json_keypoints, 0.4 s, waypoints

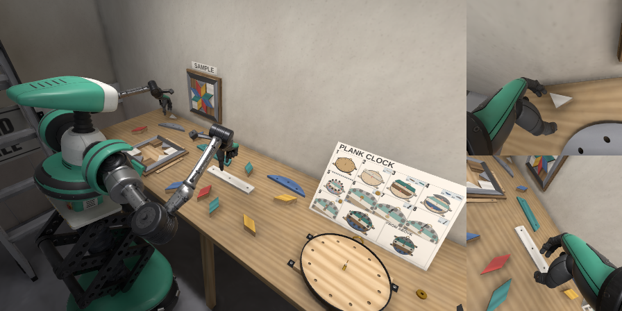R 394 -425 181, -1 0 -100, 87 49 -1, 40, tips 15 19 124, 24 74 126, 6 74 125, -10 41 66, -21 39 60. L 703 352 70, 0 -1 -100, -86 -51 0, 68, tips 15 -6 124, 24 -88 126, 6 -90 125, -10 -40 66, -21 -39 59. Base. Camera -193 -948 764, 64 52 -57, 64 -77 2
{"right": {"points": [395.3, -425.7, 300.7, 368.1, -440.0, 180.9, 420.3, -410.7, 180.5], "thumb": [15.4, 19.4, 124.5], "index": [24.0, 74.3, 125.6], "middle": [5.9, 74.1, 125.2], "ring": [-10.1, 40.7, 66.0], "little": [-21.3, 38.7, 59.6]}, "left": {"points": [702.2, 353.5, 190.2, 664.7, 329.7, 70.2, 740.8, 374.7, 70.1], "thumb": [15.2, -5.7, 124.5], "index": [23.9, -88.1, 125.8], "middle": [6.0, -90.2, 125.5], "ring": [-9.8, -40.0, 66.1], "little": [-21.0, -39.3, 59.4]}, "base": [0.0, 0.0, 0.000]}

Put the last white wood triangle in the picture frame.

{"right": {"points": [395.5, -425.8, 300.6, 368.6, -439.8, 180.8, 420.2, -410.8, 180.5], "thumb": [15.5, 19.3, 124.5], "index": [24.0, 73.7, 125.6], "middle": [5.9, 74.0, 125.2], "little": [-21.0, 38.8, 59.7]}, "left": {"points": [726.3, 353.5, 172.8, 697.2, 328.5, 52.7, 756.0, 378.6, 52.9], "thumb": [15.0, -12.0, 124.4], "index": [23.9, -85.0, 125.7], "middle": [6.0, -83.4, 125.4], "ring": [-9.8, -40.1, 66.2], "little": [-21.5, -39.4, 59.8]}}
